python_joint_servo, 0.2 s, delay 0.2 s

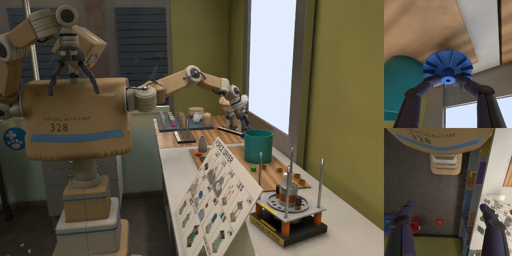R joints 153 -18 -126 47 52 108 -164, 280 45 425, 0 0 -100, 0 100 0, 126, tips 0 -74 146, 0 74 147. L joints 66 134 -129 51 -9 47 19, -186 833 100, 21 39 -90, -87 49 1, 22, tips 0 20 146, 0 -19 146. Torso joints 434. Base. Camera 1417 255 576, -95 16 -26, 17 99 -2
right.servo_j([2.666, -0.313, -2.191, 0.819, 0.908, 1.892, -2.868])
right.gripper.move(0.126)
right.move_thumb(0.000, -0.074, 0.146)
right.move_index(0.000, 0.074, 0.147)
left.servo_j([1.155, 2.345, -2.256, 0.882, -0.165, 0.813, 0.331])
left.gripper.move(0.022)
left.move_thumb(0.000, 0.020, 0.146)
left.move_index(0.000, -0.019, 0.146)
torso.move(0.434)
base.move(0.000, 0.000, 0.000)

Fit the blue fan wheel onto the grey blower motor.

right.servo_j([2.665, -0.314, -2.190, 0.817, 0.906, 1.892, -2.868])
left.servo_j([1.029, 2.383, -2.157, 0.873, -0.182, 0.917, 0.363])
left.gripper.move(0.007)
left.move_thumb(0.000, -0.001, 0.137)
left.move_index(0.000, 0.010, 0.132)
